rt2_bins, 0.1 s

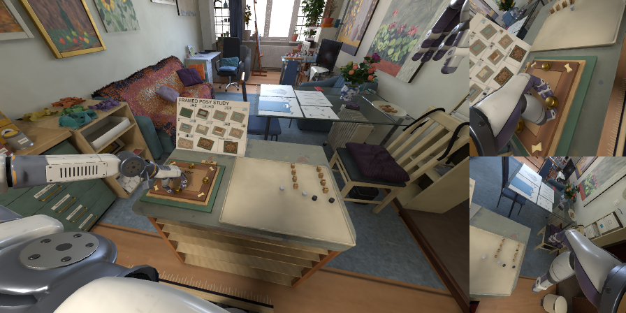R 591 -161 543, 0 0 -100, 100 0 0, 96, tips 15 -12 123, 21 106 124, 4 106 125, -13 107 122, -28 104 102. L 397 432 59, -1 0 -100, -90 44 1, 28, tips 15 -25 124, 24 -68 125, 6 -68 125, -10 -40 66, -22 -39 60. Base. Head 25 41. Camera 126 35 600, 68 32 -66, 42 -91 0

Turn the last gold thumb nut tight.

0 128 128 128 128 128 128 0 128 128 128 128 128 128 128 128 128 128 128 128 128 128 128 127 128 128 128 128 147 181 128 128 128 128 128 128 128 128 128 128 128 128 128 128 128 128 128 128 128 128
